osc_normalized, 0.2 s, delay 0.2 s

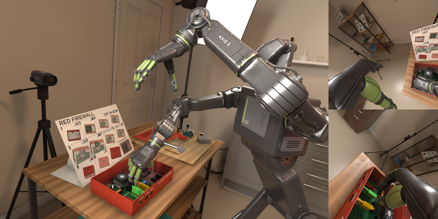R 598 34 98, 20 -14 -97, 72 69 5, 18, tips 15 31 124, 24 63 126, 7 63 126, -10 39 64, -22 39 59. L 578 121 478, 0 0 -100, -100 0 0, 96, tips 15 12 123, 21 -106 124, 4 -106 125, -13 -107 122, -28 -104 102. Base. Camera 708 723 568, -25 -93 -25, -97 23 11

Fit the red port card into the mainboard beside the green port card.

[-0.020, -0.034, 0.062, -0.001, 0.002, 0.014, 0.58, 0.000, -0.007, 0.000, 0.000, 0.012, 0.000, 0.000, 0.015, 0.000, 0.000, 0.000, 0.000, 0.000, 0.000, 0.000, 0.000, 0.000, 0.000, 0.000, 0.000, 0.000, -1.00, 0.000, 0.000, 0.000, 0.000, 0.000, 0.000, 0.000, 0.000, 0.000, 0.000, 0.000, 0.000, 0.000, 0.000, 0.000, 0.000, 0.000, 0.000]
